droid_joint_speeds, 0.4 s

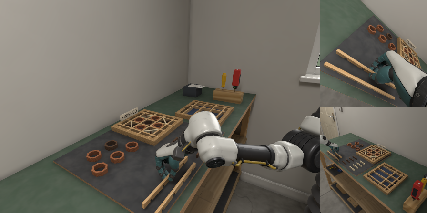R joints 29 -7 79 -34 -81 47, 569 -252 42, 0 0 -100, 68 -74 0, 4, tips 14 38 125, 21 56 125, 3 56 125, -10 40 66, -21 39 59. Torso joints 396. Base. Camera 686 214 469, -19 -91 -36, -98 21 -2

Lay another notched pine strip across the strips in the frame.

[0.33, 0.00, -0.29, 0.00, -0.36, 0.47, 1.00, 0.000, 0.000, 0.000, 0.000, 0.000, 0.000, 0.000, 0.000, 0.000, 0.000, 0.000, 0.000, 0.000, 0.000, 0.000, 0.000, 0.000, 0.000, 0.000]
